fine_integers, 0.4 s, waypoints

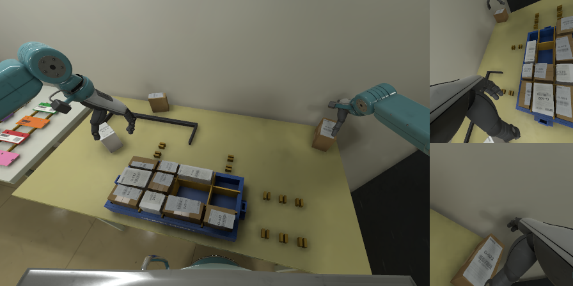R 628 -465 116, 2 -1 -100, 90 -43 3, 96, tips 15 -36 108, 21 129 107, 4 129 109. L 469 309 217, -22 26 -94, -60 72 34, 74, tips 15 -2 125, 21 -91 125, 4 -91 125. Base. Head 1 52. Camera 126 1 610, 62 1 -79, 2 -100 0
62813,-46527,11600,26380,16609,207,9600,1480,-3565,10755,2127,12900,10750,355,12896,10939,46882,30938,21710,10144,-28070,-4930,7431,1518,-191,12458,2116,-9112,12523,420,-9132,12538,0,0,0,167,9060

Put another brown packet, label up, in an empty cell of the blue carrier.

62761,-46391,10075,26380,16609,207,9600,1525,-2836,11363,2126,12371,11181,413,12413,11301,46868,30915,21694,10144,-28070,-4930,7426,1530,-177,12460,2112,-9131,12522,424,-9151,12540,4,-11,2,145,9071
